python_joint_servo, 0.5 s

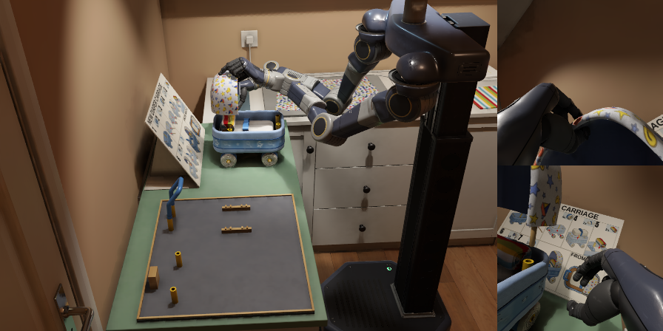R joints 56 35 -22 65 79 -68 -48, 582 -392 127, 40 50 -77, 86 7 50, 30, tips 15 24 124, 24 69 125, 7 69 125, -10 40 66, -22 39 60. L joints -47 58 -34 41 -82 -74 91, 591 -237 326, 95 11 -29, -29 0 -96, 0, tips 16 -38 123, 16 -55 125, 6 -45 63, -10 -42 56, -22 -41 51. Torso joints 618. Base. Camera 509 1392 973, 0 -85 -53, -100 2 -3
right.servo_j([0.975, 0.616, -0.379, 1.136, 1.381, -1.188, -0.837])
right.gripper.move(0.030)
right.move_thumb(0.015, 0.024, 0.124)
right.move_index(0.024, 0.069, 0.125)
right.move_middle(0.007, 0.069, 0.125)
right.move_ring(-0.010, 0.040, 0.066)
right.move_little(-0.022, 0.039, 0.060)
left.servo_j([-0.819, 1.007, -0.590, 0.712, -1.439, -1.283, 1.592])
left.gripper.move(0.000)
left.move_thumb(0.016, -0.038, 0.123)
left.move_index(0.016, -0.055, 0.125)
left.move_middle(0.006, -0.045, 0.063)
left.move_ring(-0.010, -0.042, 0.056)
left.move_little(-0.022, -0.041, 0.051)
torso.move(0.618)
base.move(0.000, 0.000, 0.000)

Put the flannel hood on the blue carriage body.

right.move_thumb(0.015, 0.024, 0.125)
right.move_index(0.023, 0.069, 0.126)
right.move_ring(-0.010, 0.040, 0.065)
right.move_little(-0.022, 0.040, 0.060)
left.servo_j([-0.823, 0.993, -0.600, 0.666, -1.452, -1.298, 1.639])
left.move_thumb(0.017, -0.055, 0.116)
left.move_index(0.020, -0.035, 0.115)
left.move_middle(0.006, -0.044, 0.063)
left.move_ring(-0.011, -0.042, 0.056)
left.move_little(-0.021, -0.041, 0.052)
